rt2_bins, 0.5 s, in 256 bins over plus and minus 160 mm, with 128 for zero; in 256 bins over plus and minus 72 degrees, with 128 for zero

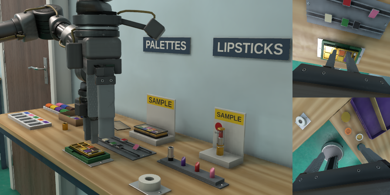R 480 -324 1083, 0 0 -100, 0 -100 0, 110. L 525 173 894, 0 0 -100, 39 -92 0, 30. Camera 409 -807 1207, 28 94 -19, 96 -29 0

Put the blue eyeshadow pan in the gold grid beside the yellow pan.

0 128 128 128 128 128 128 0 166 200 133 128 128 123 185
